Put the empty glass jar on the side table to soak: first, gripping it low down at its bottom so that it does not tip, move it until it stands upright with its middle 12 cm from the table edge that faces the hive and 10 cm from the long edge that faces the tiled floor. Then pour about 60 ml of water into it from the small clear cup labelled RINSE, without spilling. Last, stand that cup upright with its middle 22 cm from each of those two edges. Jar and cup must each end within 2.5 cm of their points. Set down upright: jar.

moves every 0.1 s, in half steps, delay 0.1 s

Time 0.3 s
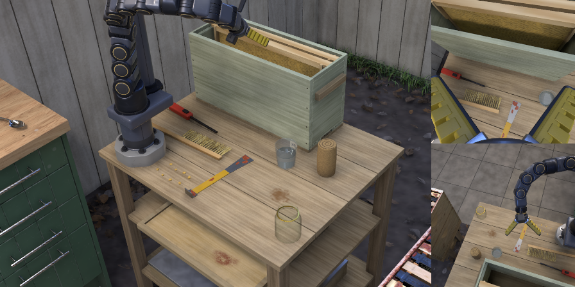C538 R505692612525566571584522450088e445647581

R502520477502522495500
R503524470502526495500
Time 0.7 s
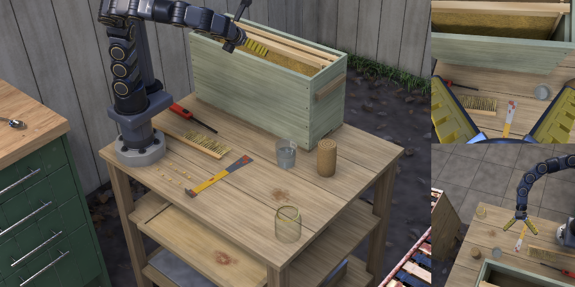C538 R505696607538564566575520437088e440649578

R506540454501532493500
R506544450500532491500
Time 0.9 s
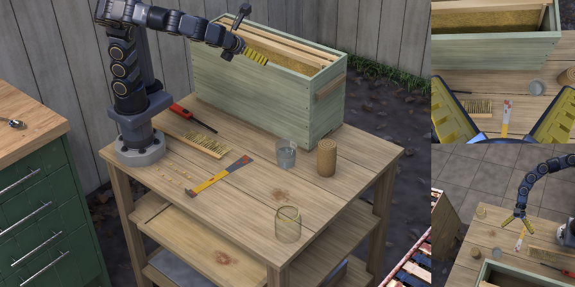C538 R506701602548563561567519428088e437652576

R506548445500532491500
R507550443500530491500
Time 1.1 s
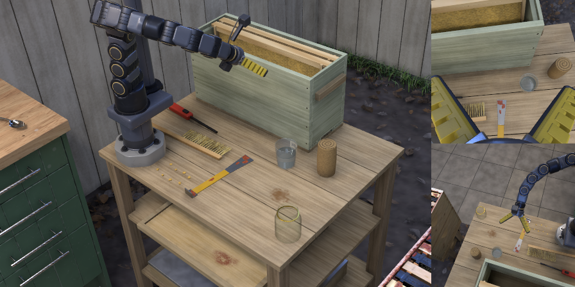C538 R507706596557561555559517421088e433655574

R508552440499530489500
R509556437499528489500
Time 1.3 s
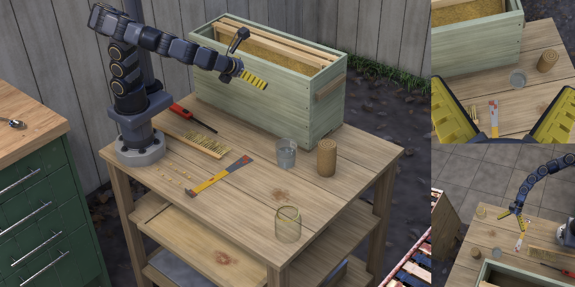C538 R507712590565559548550515415088e431660571

R509556433499526489500e489548470
R510560430497526490500e496544470
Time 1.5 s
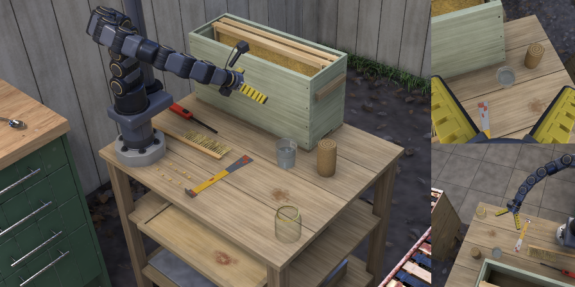C538 R508718582572556541541513410088e429666567

R511560432497526490500e499548471
R511560432497524490500e501554470
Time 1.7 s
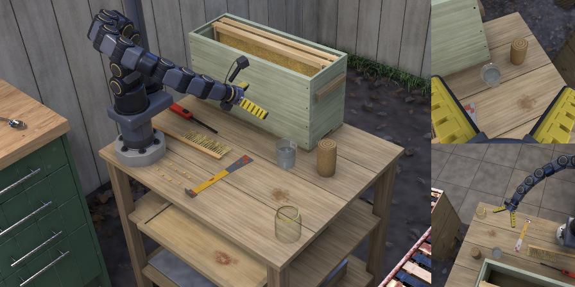C538 R509725574578553532532510406088e429671564

R511560432497524490500e502558472
R511560432498524492500e504558476
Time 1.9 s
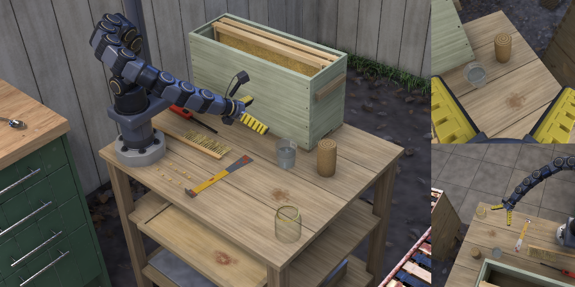C538 R511731567583551525524509403088e429677561

R511558432497524495500e508556480
R512558434496526497500e515548486
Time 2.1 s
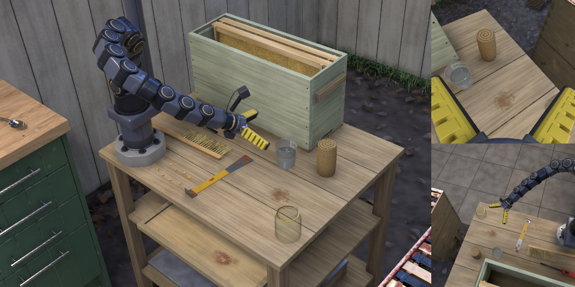C538 R512738559586549517515508401088e429683558

R514554437496528497500e521540488
R513552440497530499500e527534491
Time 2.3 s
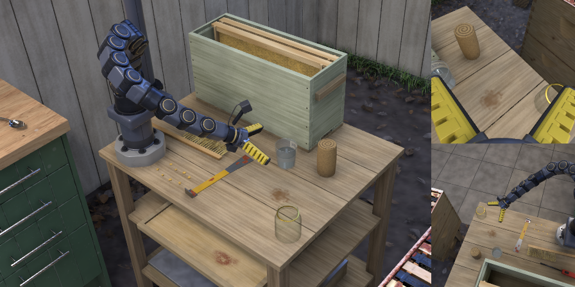C538 R513745552587548507505507400088e431689556

R511548445496532502500e527530496
R510544448497532504500e528526497
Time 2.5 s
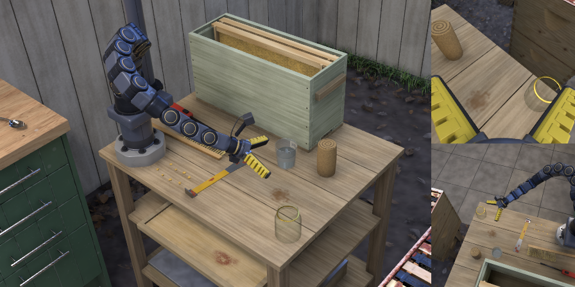C538 R514751546588548497493506400088e434693555

R507542452497532504500e530524501
R506538454497532504500e531522505
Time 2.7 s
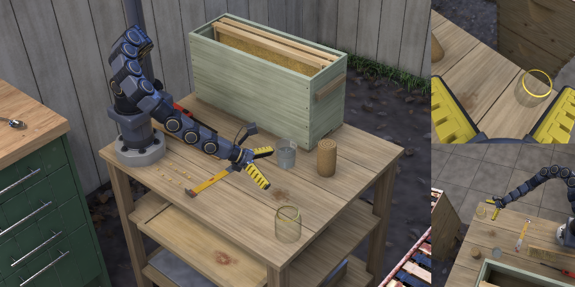C538 R515756541586550487482505402088e437696555

R506534459498532505500e533518508
R505532462496532506500e536514509
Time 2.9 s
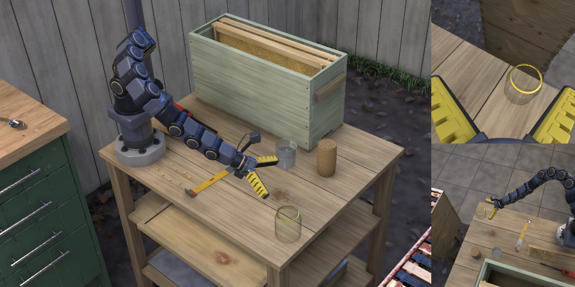C538 R516760536583551477471504404088e440698555

R505528466496528506500e541508506
R505522473498524505500e544500503
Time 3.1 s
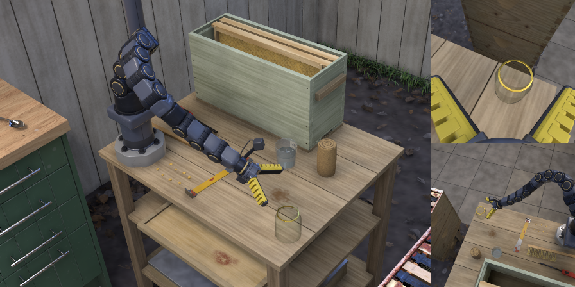C538 R516764533578553467460502408088e444700556

R502516481500520504500e538496504
R499510489e521498501
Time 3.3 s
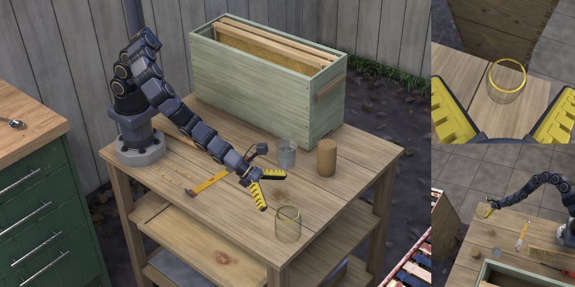C538 R517766530574554461453501412088e449700556

hold
hold
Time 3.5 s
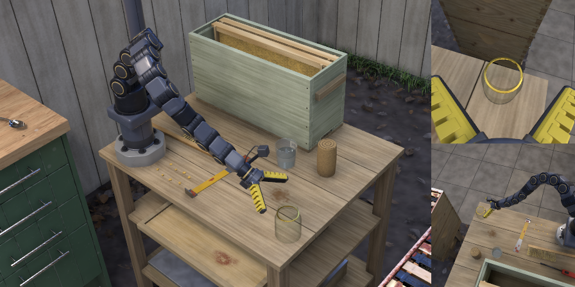C538 R517766529573555458450500413088e452699556

hold
R502508499
R505518497
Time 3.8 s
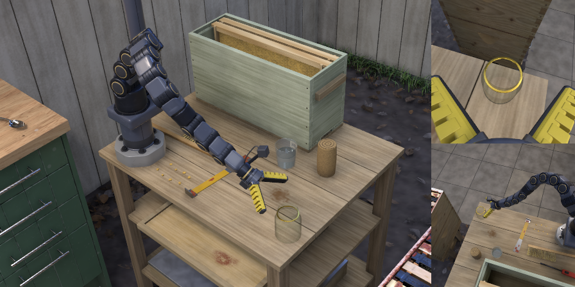C538 R517767529573555458450500413088e452699556

R509532496499500498500
R512548492498500496500
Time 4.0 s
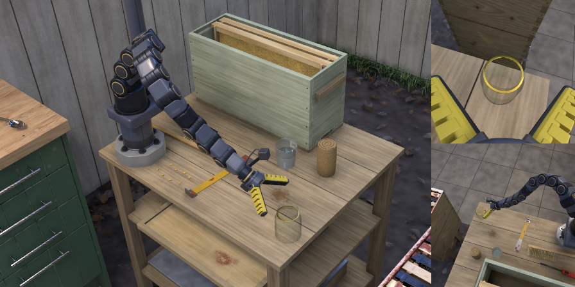C538 R517769529573554458450500413088e453701556

R514562488498500496500
R516572488498500496500
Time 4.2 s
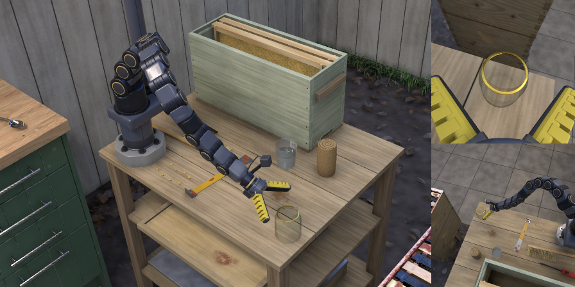C538 R519776528573553458450500413088e456705556

R516568492
R513554491
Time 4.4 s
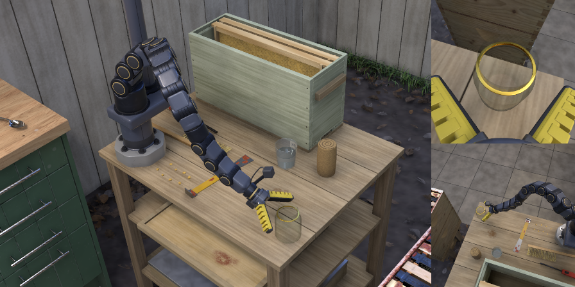C538 R521784526574552458450500413088e462711557

R509538496499500498500
R504524500
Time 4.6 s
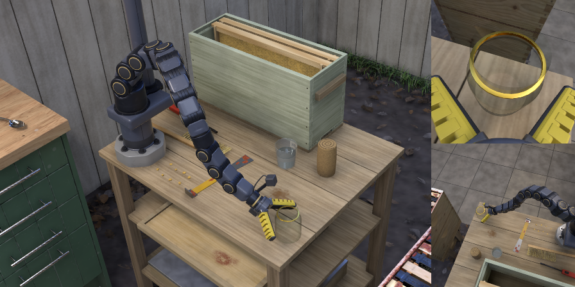C538 R522789526574552458450500413088e467717557

R502508499
hold
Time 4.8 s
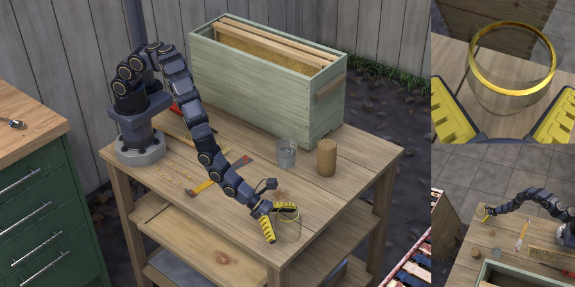C538 R522791526574552458450500413088e469720558

hold
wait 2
R500500500500500500460
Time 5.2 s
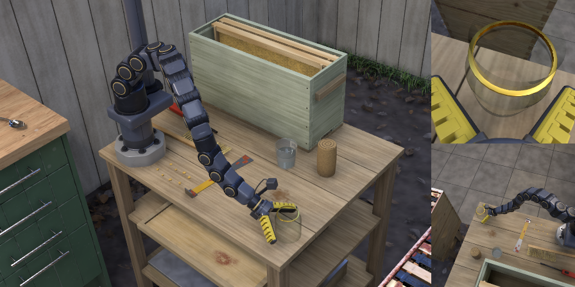C538 R522791526574552458450500413088e469720558

R500500500500500500460
R500500500500500500460
